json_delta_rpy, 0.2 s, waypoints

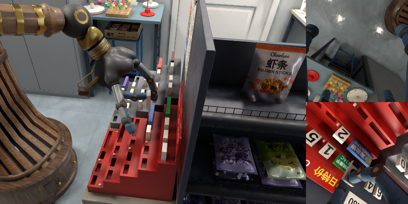R 859 -187 221, 59 12 -80, -19 98 0, 195, tips 0 -142 158, -10 0 162, 0 140 160, -31 0 184. L 426 613 404, 0 0 -100, 0 -100 0, 195, tips 0 110 179, 110 0 179, 0 -110 179, -110 0 179. Camera 1040 -727 665, -21 75 -62, 96 29 4

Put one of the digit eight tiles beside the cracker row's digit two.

{"right": {"position": {"x": 10.7, "y": -53.1, "z": 0.2}, "rotation": {"roll": 0.0, "pitch": 0.0, "yaw": -0.1}, "thumb": {"thumb_x": 0.0, "thumb_y": -0.2, "thumb_z": -0.4}, "index": {"index_x": -1.8, "index_y": 0.0, "index_z": -1.8}, "middle": {"middle_x": 0.0, "middle_y": -0.3, "middle_z": 0.3}, "ring": {"ring_x": 3.0, "ring_y": 0.0, "ring_z": -1.6}}, "left": {"position": {"x": -0.1, "y": 0.2, "z": 0.0}, "rotation": {"roll": 0.0, "pitch": -0.1, "yaw": 0.0}}}
